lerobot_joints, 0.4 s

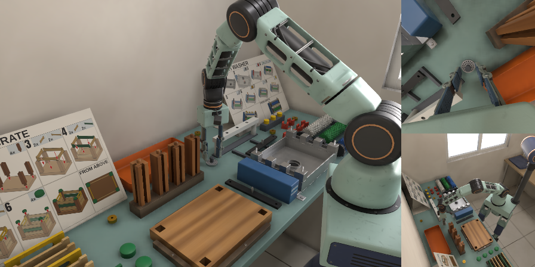R joints 16 53 -28 90 31 45 -12, 476 -318 48, -1 0 -100, 71 70 0, 42. Torso joints 384. Base. Camera 158 677 654, 31 -84 -45, -94 -34 0
{"j1.pos": 16.2, "j2.pos": 52.6, "j3.pos": -27.9, "j4.pos": 90.2, "j5.pos": 31.3, "j6.pos": 45.4, "j7.pos": -12.0, "grip.pos": 30, "t1.pos": 384.1, "forward.pos": 0.0, "left.pos": 0.0, "turn_left.pos": 0.0}

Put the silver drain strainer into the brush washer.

{"j1.pos": 16.6, "j2.pos": 54.2, "j3.pos": -27.3, "j4.pos": 90.0, "j5.pos": 32.3, "j6.pos": 43.9, "j7.pos": -12.7, "grip.pos": 30, "t1.pos": 384.9, "forward.pos": 0.0, "left.pos": 0.0, "turn_left.pos": 0.0}
